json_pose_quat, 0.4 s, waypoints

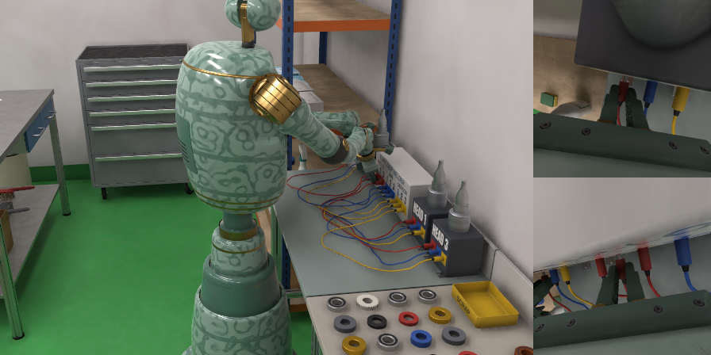R 554 113 58, 42 25 -87, -19 -91 -36, 12. L 593 309 58, 40 28 -87, -20 -90 -38, 12. Base. Camera -474 -1633 908, 30 87 -39, 94 -33 0
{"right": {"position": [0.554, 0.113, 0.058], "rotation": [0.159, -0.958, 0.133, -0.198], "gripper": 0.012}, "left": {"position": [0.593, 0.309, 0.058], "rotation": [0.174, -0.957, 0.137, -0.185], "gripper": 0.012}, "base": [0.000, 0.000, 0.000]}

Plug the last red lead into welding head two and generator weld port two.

{"right": {"position": [0.574, 0.109, 0.059], "rotation": [0.155, -0.954, 0.135, -0.217], "gripper": 0.000}, "left": {"position": [0.614, 0.304, 0.059], "rotation": [0.170, -0.954, 0.138, -0.207], "gripper": 0.000}}
